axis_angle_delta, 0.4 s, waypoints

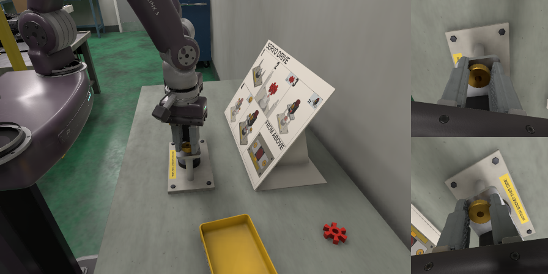R 385 -59 123, -1 -1 -100, -94 35 0, 28. L 393 97 122, -1 0 -100, 94 -35 -1, 28. Base. Camera 378 -579 489, 8 83 -55, 99 -12 -4

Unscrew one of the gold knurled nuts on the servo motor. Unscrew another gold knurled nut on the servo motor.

right position: 0.7 0.0 0.0; rotation: 0.01 0.00 1.00 56.0; gripper: 0.0
left position: -0.5 -0.1 0.0; rotation: 0.01 0.00 1.00 56.3; gripper: 0.0
base: 0.1 0.0 0.0
